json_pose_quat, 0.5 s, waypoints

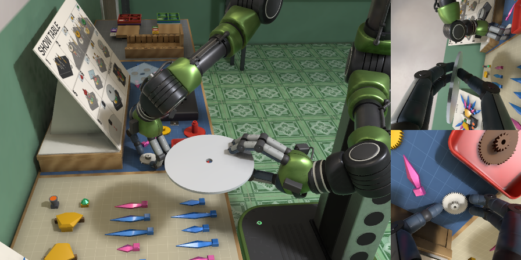R 561 127 1, 0 0 -100, -64 77 0, 44, tips 0 -31 130, 12 30 131, -12 30 131. L 384 336 177, 88 -45 17, 15 -8 -98, 0, tips 0 9 144, 12 -7 146, -12 -6 146. Base. Camera 528 928 625, -9 -83 -56, -100 9 2
{"right": {"position": [0.561, 0.127, 0.001], "rotation": [0.001, -0.340, 0.940, -0.001], "gripper": 0.044, "thumb": [0.000, -0.031, 0.130], "index": [0.012, 0.030, 0.131], "middle": [-0.012, 0.030, 0.131]}, "left": {"position": [0.384, 0.336, 0.177], "rotation": [0.397, -0.336, 0.548, -0.655], "gripper": 0.000, "thumb": [0.000, 0.009, 0.144], "index": [0.012, -0.007, 0.146], "middle": [-0.012, -0.006, 0.146]}, "base": [0.000, 0.000, 0.000]}

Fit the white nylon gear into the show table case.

{"right": {"rotation": [0.001, -0.340, 0.940, 0.000], "gripper": 0.030, "thumb": [0.000, -0.023, 0.130], "index": [0.012, 0.022, 0.131], "middle": [-0.012, 0.022, 0.131]}, "left": {"rotation": [0.398, -0.335, 0.549, -0.655], "thumb": [0.000, -0.016, 0.130], "index": [0.012, 0.020, 0.129], "middle": [-0.012, 0.017, 0.132]}}
